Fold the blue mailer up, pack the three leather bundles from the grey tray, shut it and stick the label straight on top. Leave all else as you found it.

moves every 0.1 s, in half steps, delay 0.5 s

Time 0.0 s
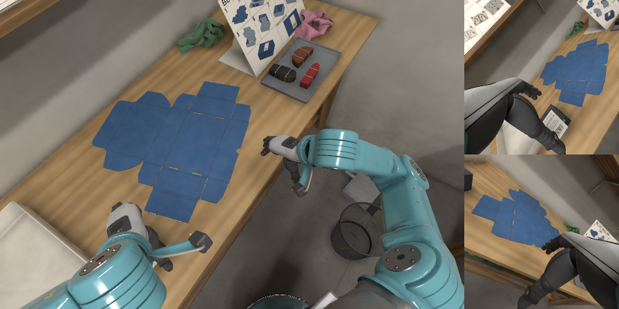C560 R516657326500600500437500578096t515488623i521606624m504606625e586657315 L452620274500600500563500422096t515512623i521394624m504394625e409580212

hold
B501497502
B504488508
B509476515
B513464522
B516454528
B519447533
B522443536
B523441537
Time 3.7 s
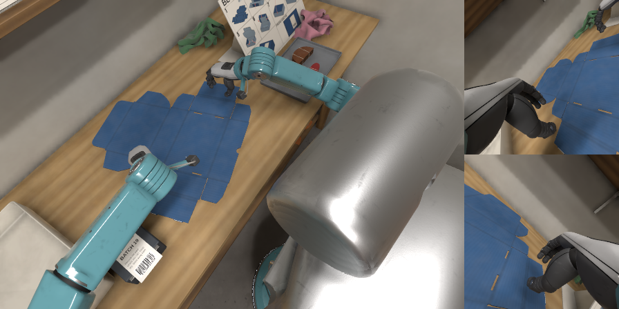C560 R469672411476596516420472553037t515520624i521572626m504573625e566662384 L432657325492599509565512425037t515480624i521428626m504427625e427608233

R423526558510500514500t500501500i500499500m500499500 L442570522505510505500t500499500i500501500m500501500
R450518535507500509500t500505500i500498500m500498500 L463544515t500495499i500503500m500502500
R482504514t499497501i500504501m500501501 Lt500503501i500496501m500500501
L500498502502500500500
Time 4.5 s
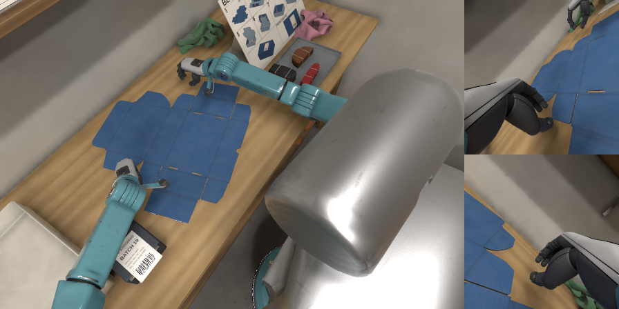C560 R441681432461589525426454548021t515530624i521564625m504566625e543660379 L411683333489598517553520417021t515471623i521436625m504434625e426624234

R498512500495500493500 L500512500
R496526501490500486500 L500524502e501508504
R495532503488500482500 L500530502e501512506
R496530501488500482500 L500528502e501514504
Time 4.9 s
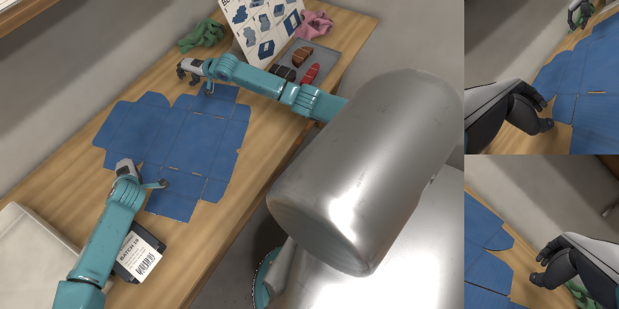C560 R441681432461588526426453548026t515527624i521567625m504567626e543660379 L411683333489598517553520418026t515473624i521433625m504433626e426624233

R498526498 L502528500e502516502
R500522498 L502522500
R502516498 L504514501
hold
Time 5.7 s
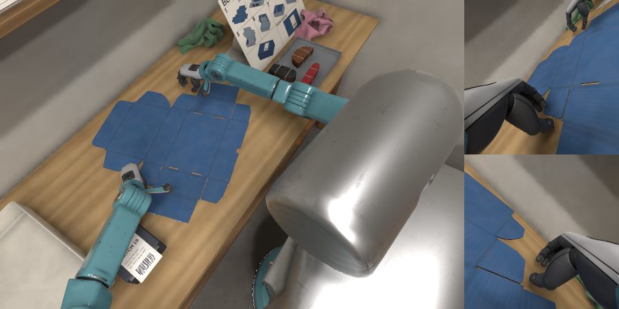C560 R441691432472594518421467551026t515526624i521567625m504567626e538657379 L411691334489598517553520418026t515473624i521433625m504433626e427628235

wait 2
Rt501499501
R500508502
R500508500
R505504493t501498501 L504506503t500502501
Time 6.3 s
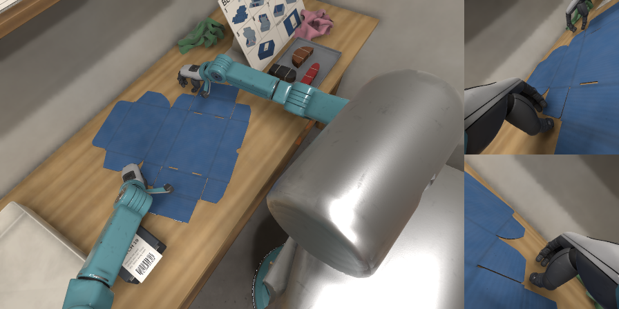C560 R441691432472594518421467551026t515527624i521567625m504567626e537657378 L412691334489598517553521418025t515473624i521433625m504433626e427629235

R510502485 L507502505
R521500479498504498500 L513502506
R534500475498510498500t501497500 L517500507502502500500
R548502473498512498500 L522500503502506500500t502502500
R563502473498514498500t500497500 L526502502500512500500
R577502473497514495500e572526502 L534502501500516500500
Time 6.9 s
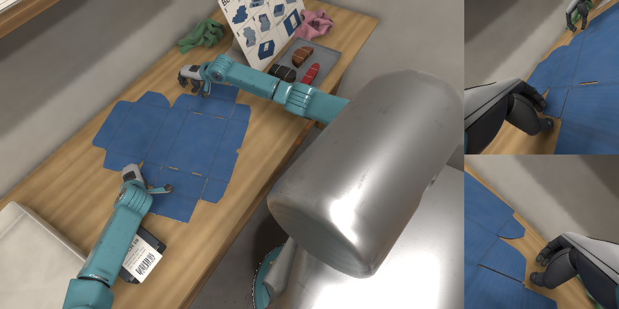C560 R441691431472594518421467551025t515528625i521567625m504567626e539658379 L412691334489598517553520418025t514473624i521433625m504433626e427628235

R585504472497514495500e580522504 L541502498500518500500t502500500
R591504473496514497500 L545502496500518500500
R591504473496514497500t501496501 L547502495500518500500t503499500
R591504473495514495500 L548502493500520500500
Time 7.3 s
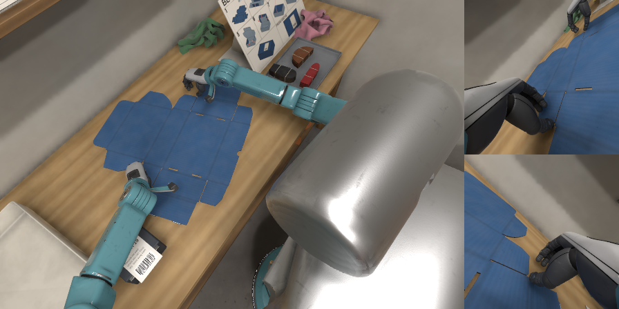C560 R450690426475595519424469557025t516527624i521567625m504567626e549665378 L416691335489598518550521416027t514474625i521433625m504433626e427629235

R589504474497514495500t502495501 L546502490500520498500t503499500
R578504475497514495500t502496500 L538502489500518498500t503499500e499490492
R568504475497514495500 L530502488500516500500t502499500
R552504477497512495500 L522502489
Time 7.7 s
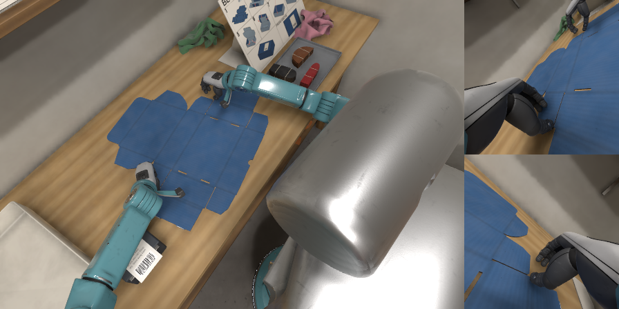C560 R468690420478596520430471565025t514528624i521567625m504567626e567669379 L424691334491598519539521410027t514475624i521433625m504433626e427628234

R535502481498508498500 L516502490
R518502488
R507502497t499498501 L502500498t500501500
hold
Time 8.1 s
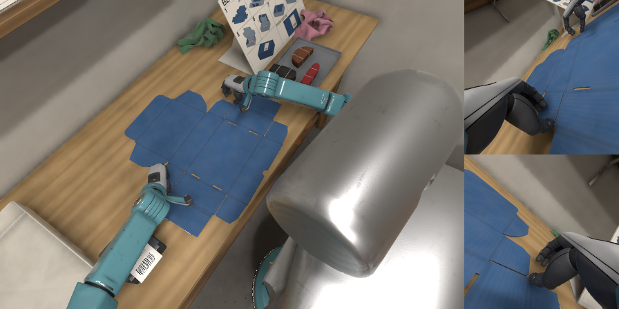C560 R485691415483597519436474572027t516525625i521567625m504567626e581670377 L433691332495598520526521406026t516474624i521433625m504433626e426627231

hold
Rt498499500 Lt499501501 B499501500
B490501500
Rt498499500 B475500499
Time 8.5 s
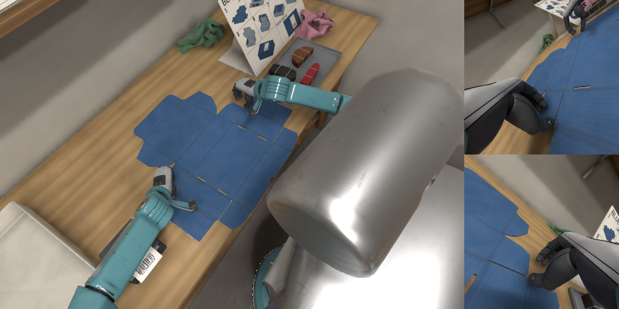C560 R492691411484597519439475575027t516525624i521567625m504567626e585670376 L436691331495598520524521405025t517473624i521433625m504433626e426627230

Lt499503500 B461500499
Lt500504500 B455500499
B459500499
B472500500
B489500500
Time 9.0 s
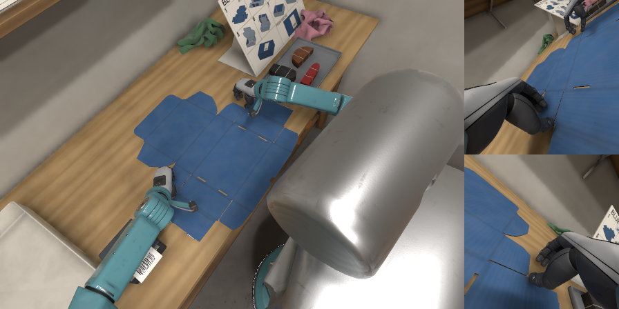C560 R494691410485597519439476576025t516528624i521567625m504567626e589670373 L437691329495598520524521405023t515471624i521433625m504433626e430627228

Rt500499500 Lt501500500
hold
hold
Rt501501500
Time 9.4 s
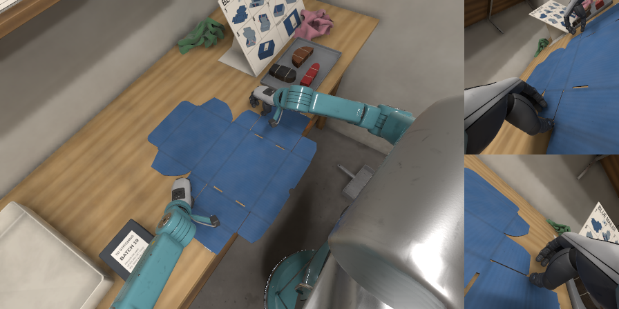C560 R510691399485597519439475576026t515526624i521567625m504567626e603670363 L453691319495598520524521405026t515474624i521433625m504433626e444627218

hold
hold
R497472510493500509500t501504500i500496500m500496500 L498466502506512503500t499503500i500497500m500496500
R493446519486498516500t501505500i500495500m500494500 L500436500513522506500t499510500i500491500m500491500
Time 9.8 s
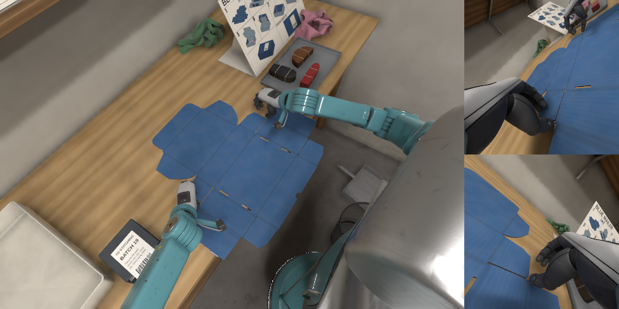C560 R510691399485597519439476576028t514525624i521567625m504567626e603670363 L454691318495598520524521405026t516474624i521433625m504433626e444627218

R490446527483498522500t500505500i500495500 L528442490517528507500t499514500i500486500m500486500
R486470526481498521500t500505500i500494500m500494500 L560472478517530507500t500517500i500483500m500483500
R484488528481498521500t500504500i500494500m500494500 L585488474515528506500t500518500i500482500m500482500
R482494530481498519500t500504500i500494500m500494500 L597492472515526506500t500518500i500483500m500482500
R482496530483498520500t500505500i500494500m500494500 L603496472516524504500t501515500i500486500m500482500e505536480
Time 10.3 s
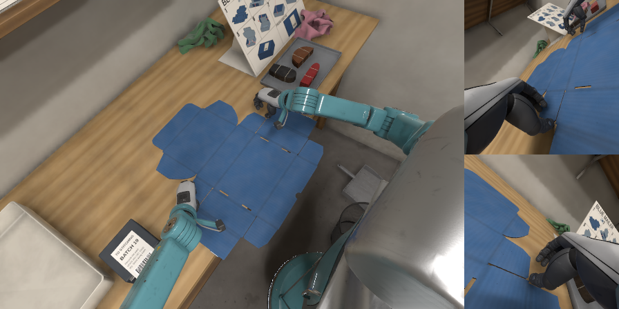C560 R509687400481597516440476577023t515527624i521565626m504565626e603668365 L453686319495597523518524405029t515476624i521431625m504431626e443624215

R480498529483498522500t500505500i500494500m500494500 L602500476514524504500t501514498i500490499m500486499e505536491
R477500531481498521500t500505500i500494500 L604502483514524504500i500492498e508542503
R477500531481498521500t500505500m500497499 L607500489513524506500e510548514
R478500529483498522500t500505500 L608502495513524506500m500499500e512550528
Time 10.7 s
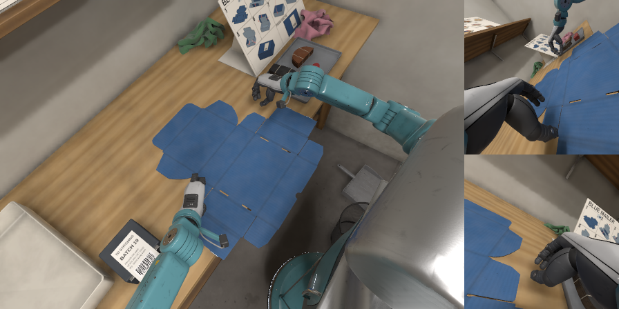C560 R506681405467594502442478579010t515533624i521558626m504558626e602667366 L467680315496593536497535407070t515496625i521410626m504410626e443628208

R480502529483498522500t500504499i500496499m500498499 L605502499514522504500i500499500e515550538
R478504527483498520500t501512495i499491496m500496498 L605502503514522504500e518550545
R476508523483498520500t501514495i499490496m500496498 L598502504514524504500
R473512520483498522500t501507497i499495498m500498499 L572504502511524506500
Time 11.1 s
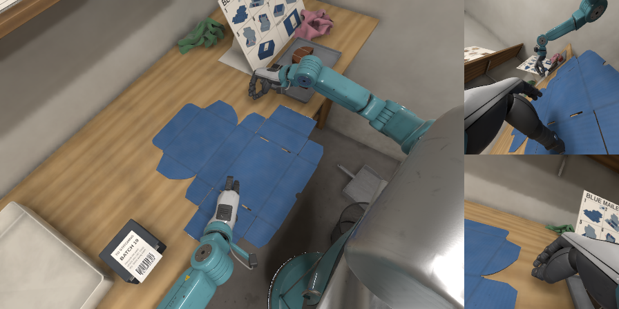C560 R501681411453588488444481581000t516538625i521552626m504551626e599667366 L489680311499589546480545413096t515511623i521396624m504394625e445637208

R469518516481498521500t501502499i500501500m500501501 L542512500510518503500
R466522513481498519500t501502499 L516526500506510501500
R466526509481498519500 L504542501
R464528509483498520500t501504499 L498556502
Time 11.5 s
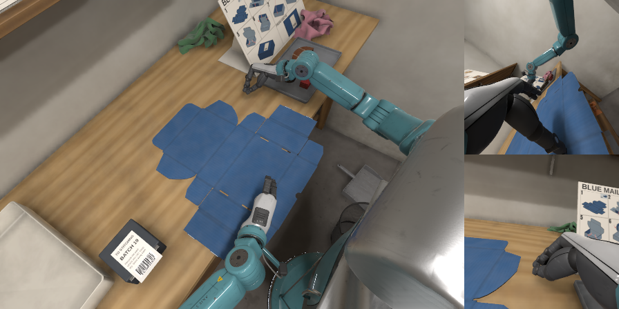C560 R495681416441577476445483582000t515541624i521549625m504549624e593668367 L512680311504584554464552422096t516512623i521394624m504394625e449647217

R461528504483498518500 L496562501
R454520479486494510500 L496544501
R448510454490490501500
R448502440490486499500
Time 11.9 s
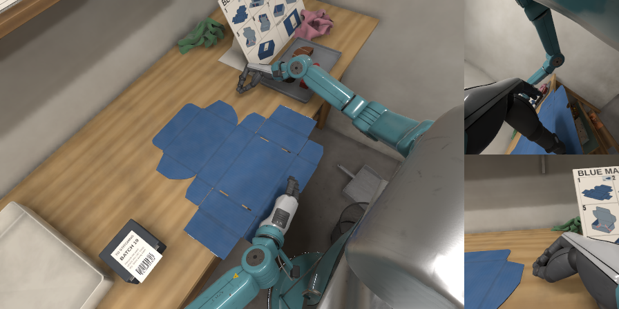C560 R489684419431563465446487583000t514539624i521548625m504549625e585669365 L520683312508581558455555430096t516512623i521394624m504394625e451652217

R452500441488486500500t501503499
R460500442485484504500i501501500
R467498449485486506500 L500494500
R483498467490490503500 L502462498t500499500
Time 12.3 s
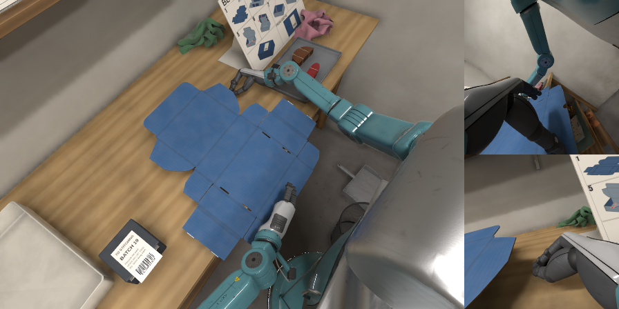C560 R480689416427552456444491582000t514539624i521548625m504549625e575669364 L519693312508581558455555430096t515512623i521394624m504394625e454658215

R494498487496496501500i500502500 L504432499500500502500e475452523
R500496500 L502434500501500508500t499500500e475446531
R502496500 L499454504500500514500t500501500
L488472516499500522500
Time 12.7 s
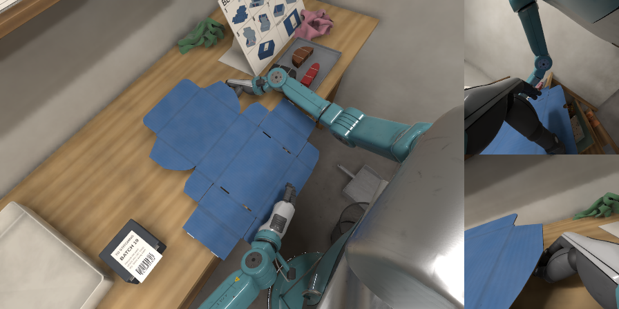C560 R470688404432546444435497576000t514539624i521548625m504549625e569670361 L519693312508581558455555430096t515512623i521394624m504394625e454658215

R500498500 L478484529498500530500
R500498500 L468492542499500536500
R500496500 L463494545499498536500
L461498543499496536500
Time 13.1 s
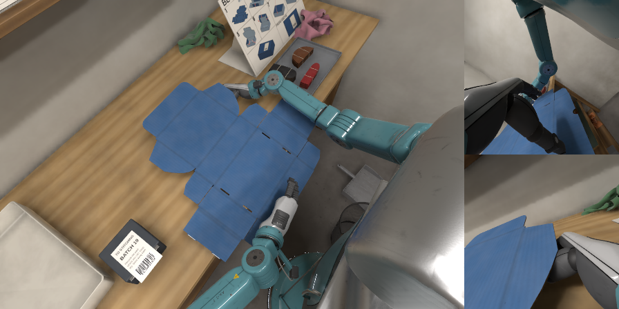C560 R469688401433543440433499574000t514539624i521548625m504549625e569670361 L519682312505581558453553430096t515512623i521394624m504394625e449648221

R500496500498500500500t500503498 L462504539501494536500e507464548
R500496500 L460512541501492536500
R500496500 L458518542501490535500
R500496498 L458522540503488535500
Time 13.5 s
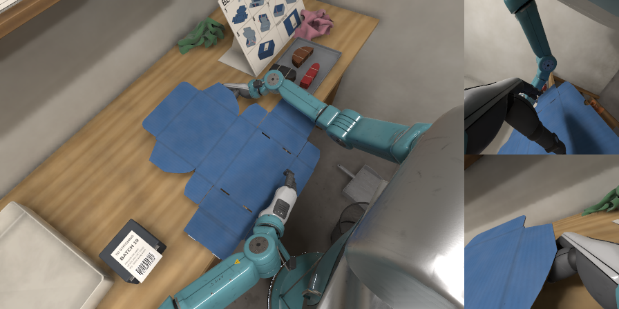C560 R469687400433544440433499574000t514539624i521548625m504549625e569670361 L513678319487581557443541429096t515513623i521394624m504394625e448637231

L461526535503488535500
R500498500500500502500 L472528526503490535500
R500496500 L481528519501490533500e525510538
L491528509501494522500e518510527
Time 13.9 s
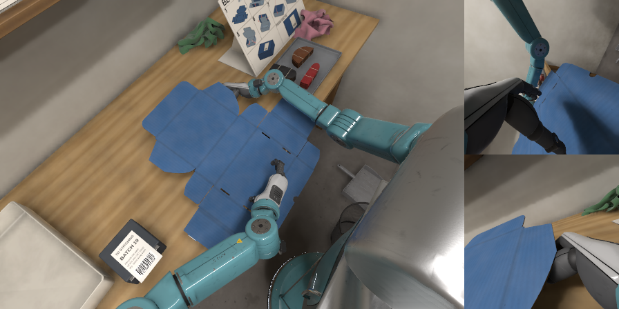C560 R469686400433543440433500575000t514539623i521548625m504549625e569670361 L504680327464575556437525426096t515513623i521394624m504394625e450632240

R502496500 L498528502501498510500
L500530500
R500496500 L500532500
R500496498 L502534498
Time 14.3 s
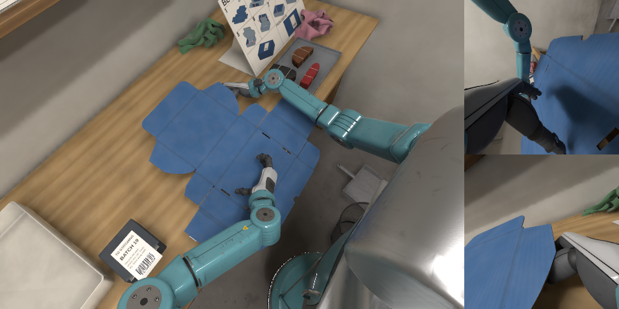C560 R469686400432542440433499574000t514539623i521548625m504549625e569670361 L496685334442562553439511421096t515513623i521394624m504394625e454634248

L502536498t504499501i502500500
R498496500 L500530498t507499501i503500500
Lt509498501
Rt503515496i500494497m500496498 Lt511498501
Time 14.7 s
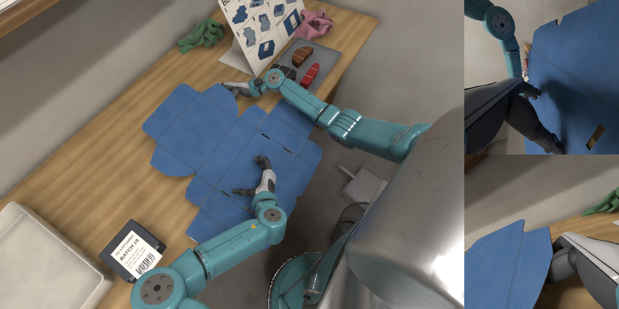C560 R469685400432542440433499574000t513539623i521548625m504549625e570670361 L495690335436556552440506420096t513513622i520394624m504394625e456638250

Rt504526489i499487492m501492495 Lt513498502
Rt505531485i498483490m501491494 Lt514497502i505501501
Lt515497502i506501501
R498500502t507528486 Lt516497501
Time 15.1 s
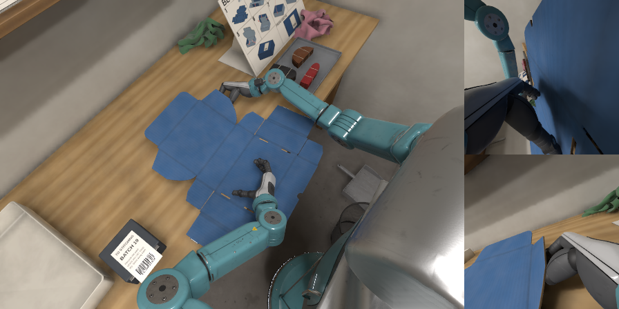C560 R469685400432542440433499574000t513539623i521548625m504549625e570670361 L495694335436556553440507420096t508513622i518394624m504394625e457641249

Lt517497501i507501500
Rt507527487i499482491 Lt517496501
Lt518496501i507501500
Lt518495501i507500500
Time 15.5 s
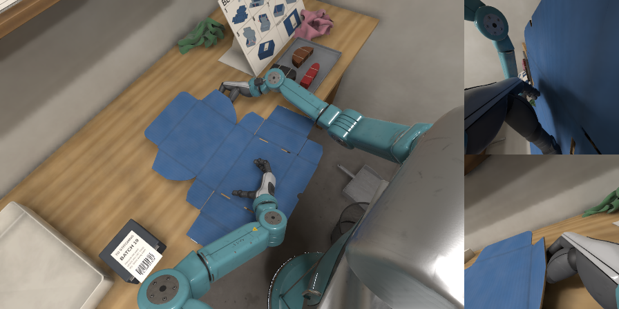C560 R469684400432542440433499574000t511543622i518548624m505550625e570670361 L495694335436556553440506420096t509513622i518394624m504394625e457641249

Lt519494501i507500500
Lt519493502
Lt518494501i507499500
Lt517495501
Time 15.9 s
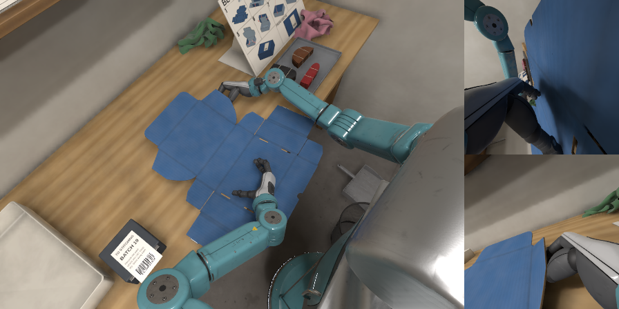C560 R469684400432542440433499574000t512545622i521548624m505551625e569670361 L495693335436555553440506420096t511514622i520395624m504394625e457640249

Lt516495501
Lt513495501
R497502492498500502500
R493504467497500506500 Lt510495501
